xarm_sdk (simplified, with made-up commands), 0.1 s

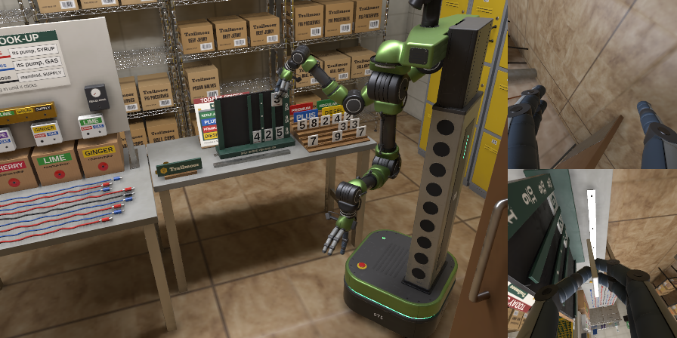R 698 75 1048, 18 44 -88, -84 54 10, 1, tips 0 -8 145, 12 10 146, -12 11 146. L 86 562 693, 1 59 -81, -2 -81 -59, 126, tips 0 75 145, 12 -74 147, -12 -74 147. Base. Camera -478 1674 1760, 56 -66 -49, -78 -62 -6
right.set_servo_cartesian([698.2, 74.7, 1048.3, 173.5, 27.7, -125.6])
right.set_gripper_position(10)
right.move_thumb(0.0, -8.3, 145.3)
right.move_index(11.5, 9.9, 146.4)
right.move_middle(-11.5, 10.7, 146.0)
left.set_servo_cartesian([86.1, 562.5, 693.1, -144.0, -0.1, -1.2])
left.set_gripper_position(850)
left.move_thumb(0.0, 75.2, 145.4)
left.move_index(11.5, -74.1, 146.5)
left.move_middle(-11.5, -74.1, 146.5)
base.move(0.0, 0.0, 0.0)

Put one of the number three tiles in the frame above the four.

right.set_servo_cartesian([755.4, 102.6, 1095.6, 176.0, 26.6, -124.8])
right.set_gripper_position(0)
right.move_thumb(0.0, 0.0, 141.9)
right.move_index(11.5, 2.7, 143.7)
right.move_middle(-11.5, 4.1, 143.3)
left.set_servo_cartesian([85.9, 562.4, 693.2, -144.0, -0.1, -1.2])
base.move(-0.1, 0.0, 0.0)
